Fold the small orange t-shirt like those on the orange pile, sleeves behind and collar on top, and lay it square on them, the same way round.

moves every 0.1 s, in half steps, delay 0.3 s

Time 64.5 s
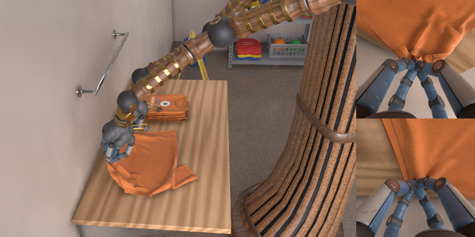C535 R436757593474596502426481436001t500489679i515501679m500510679r484500679e537663650 L426742526467594503589533468001t500512679i514501679m499491679r485500680e537625556

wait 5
R502498501500498500500 L507498498
R500498500 L511498497
R498500499501498498500 L515500498501498498500
R498500499 L518500497499498496500
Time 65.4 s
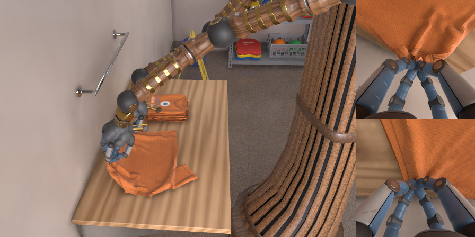C535 R436757593474597502426481435001t500489679i515501679m500510679r484500679e537663650 L426742526466594503589533468001t500512679i514501679m499491679r485500680e537625556

R496500499500498500500 L521502494500498494500
R496502501500496500500 L525502495502496494500
R494502500503496499500 L528504498502496494500
R494502500503496499500 L528504498500496494500
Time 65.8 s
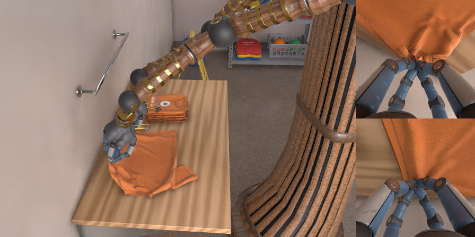C535 R435757593475597502427482434001t500489679i515501679m500510679r484500679e536662649 L430743526469595503590530470001t500512679i514501679m499491679r485500680e538626557

R496502499501496498500 L526506498500496494500
R498502499500496500500 L526508498500496494500
R496502501500496500500 L526510498500498494500
R497502501501498498500 L526512498500498494500
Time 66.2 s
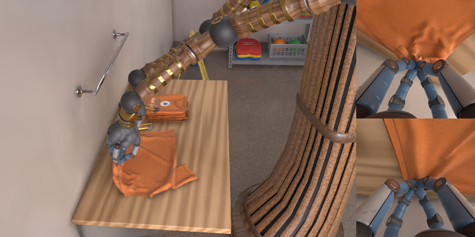C535 R433758593476597502428484432001t500489679i515501679m500510679r484500679e533660648 L434744525473596502592527472001t500512679i514501679m499491679r485500680e539626560

R498500499501498498500 L524514497500498494500e496504486
R499502497501496498500 L524516497502496494500
R498502499501496498500 L523518499502496494500
R498502499501498498500 L523520499500498494500
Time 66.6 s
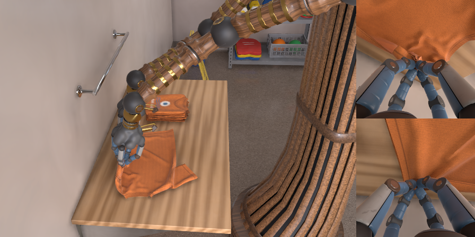C535 R432759593477597502430485431001t500489679i515501679m500510679r484500679e532659647 L439747525477597502594522474001t500512679i514501679m499491679r485500680e540627560

R500502500501498498500 L520518498499498496500
R501502498501496498500 L518518497501498496500
R500502500 L517518499501498496500
R500502500501498498500 L517520499
